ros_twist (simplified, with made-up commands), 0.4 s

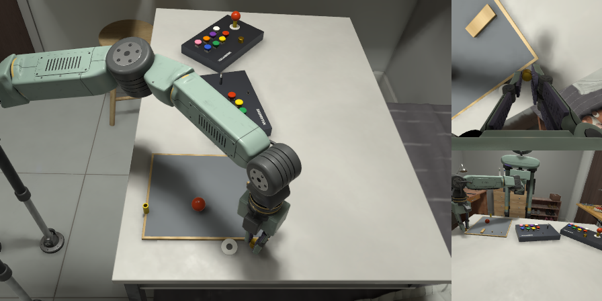R 809 -321 31, 0 0 -100, 74 -67 0, 16. Camera 649 -707 789, 13 64 -76, 99 -11 7

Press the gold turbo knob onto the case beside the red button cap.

twist: {linear: {x: 0.017, y: 0.145, z: 0.057}, angular: {x: 0.00, y: 0.00, z: 0.00}}
gripper: {position: 0.006}
